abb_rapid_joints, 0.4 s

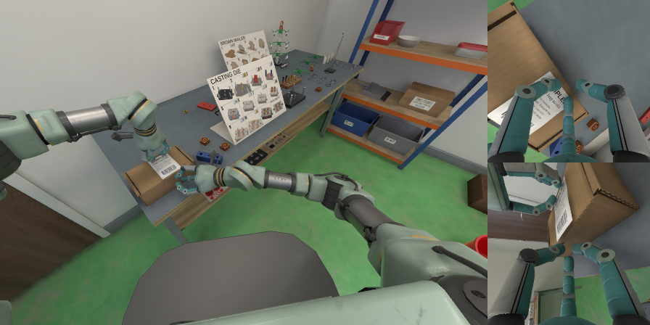R joints 52 20 -76 103 -146 31 19, 490 156 68, 32 88 -34, -33 -23 -91, 14, tips 0 -15 146, 13 7 147, -13 8 147. L joints 93 36 -103 88 -136 95 64, 616 258 89, 28 21 -94, 75 57 35, 27, tips 0 22 146, 18 -11 147, -19 -11 146. Torso joints 326. Base. Head -8 48. Camera 103 -11 559, 66 -9 -74, -14 -99 0
T_ROB_R: MoveAbsJ [51.6,20.5,-76.1,103.0,-145.7,30.8,18.8], vmax, fine, tool0;
T_ROB_R: g_MoveTo 14.1;
T_ROB_R: Set_thumb [0.0,-15.0,146.5];
T_ROB_R: Set_index [12.8,7.2,146.8];
T_ROB_R: Set_middle [-13.3,7.9,146.7];
T_ROB_L: MoveAbsJ [93.3,35.7,-102.5,88.2,-136.5,95.2,64.1], vmax, fine, tool0;
T_ROB_L: g_MoveTo 27.4;
T_ROB_L: Set_thumb [0.0,21.7,146.5];
T_ROB_L: Set_index [18.3,-11.1,146.7];
T_ROB_L: Set_middle [-18.9,-11.3,146.3];
Set_torso [326.2];
Set_base [0.0,0.0,0.0];
Set_head [-8.0,47.9];

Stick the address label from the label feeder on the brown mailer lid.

T_ROB_R: MoveAbsJ [56.3,17.3,-81.7,96.7,-138.6,28.8,14.0], vmax, fine, tool0;
T_ROB_R: g_MoveTo 13.8;
T_ROB_R: Set_thumb [0.0,-15.0,146.4];
T_ROB_R: Set_index [13.3,7.6,146.7];
T_ROB_R: Set_middle [-12.7,7.5,146.2];
T_ROB_L: MoveAbsJ [93.2,35.9,-102.8,90.8,-137.2,96.0,66.1], vmax, fine, tool0;
T_ROB_L: g_MoveTo 38.4;
T_ROB_L: Set_thumb [0.0,21.8,146.5];
T_ROB_L: Set_index [25.3,-16.0,148.7];
T_ROB_L: Set_middle [-25.7,-16.3,149.4];
Set_base [0.1,-0.1,0.0];
